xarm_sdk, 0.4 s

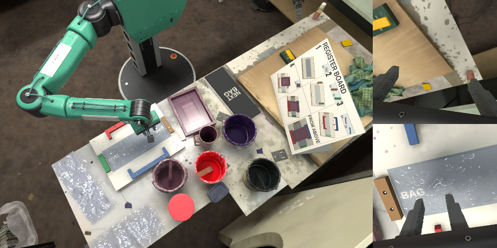R 513 -313 75, 0 1 -100, -8 -100 -1, 34. L 451 609 210, 28 31 -91, -73 68 1, 110. Base. Camera 894 -392 1056, -29 22 -93, 59 81 1
right.set_servo_cartesian([513.1, -312.7, 75.3, -179.2, 0.0, -4.6])
right.set_gripper_position(262)
left.set_servo_cartesian([451.1, 608.8, 209.6, 179.6, 25.0, -133.1])
left.set_gripper_position(850)
base.move(0.0, 0.0, 0.0)

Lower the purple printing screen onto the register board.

right.set_servo_cartesian([510.5, -218.6, 68.5, -179.3, 0.5, -8.9])
left.set_servo_cartesian([451.7, 608.9, 209.1, 179.5, 24.9, -133.2])
